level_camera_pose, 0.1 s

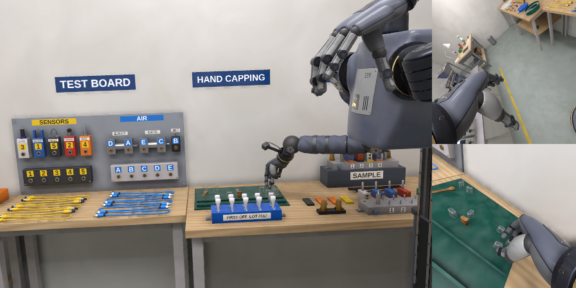R 208 455 1614, -24 97 -5, -23 0 97, 11, tips 15 28 124, 15 65 125, 6 44 74, -10 40 66, -21 39 59. L 220 20 630, 0 100 0, 100 0 4, 96, tips 15 12 123, 21 -106 124, 4 -106 125, -13 -107 122, -28 -104 102. Base. Camera 505, -1 17 99, 100 4 0
R552614653476597495477500597011t500500500i500500500m500500500r500500500l500500500 L555505408500600500600500504096t500500500i500500500m500500500r500500500l500500500 B500500500

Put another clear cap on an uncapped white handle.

R552616653476597494476500597011t501500500i499500500l500501500
